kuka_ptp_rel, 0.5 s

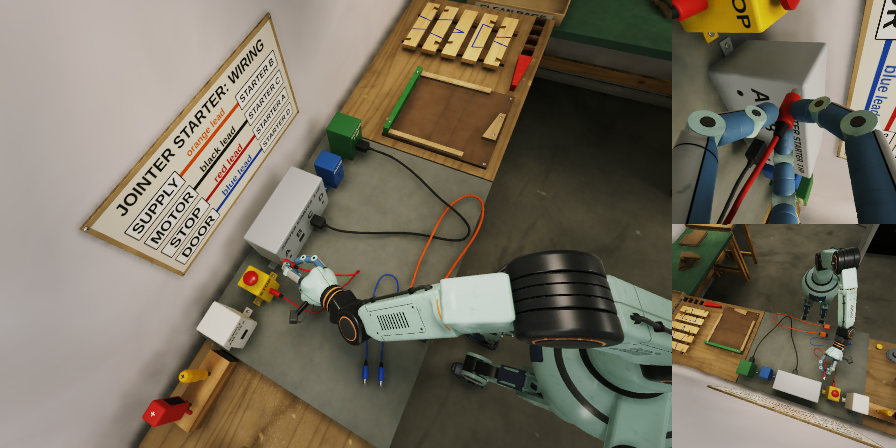R joints -24 40 95 59 -41 -5, 696 166 152, 89 -20 -41, 22 -60 77, 12, tips 0 -14 145, 14 7 146, -12 6 145. Torso joints 281. Base. Camera 416 275 908, 29 -31 -91, -87 -48 -11

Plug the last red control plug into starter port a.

PTP_REL {A1 7.40, A2 5.39, A3 5.53, A4 -31.06, A5 -2.54, A6 42.20}
GRIP(0.0)
SET_thumb({thumb_x 0.0, thumb_y 4.4, thumb_z -2.7})
SET_index({index_x -5.2, index_y -3.0, index_z -3.7})
SET_middle({middle_x 4.6, middle_y -3.1, middle_z -3.4})
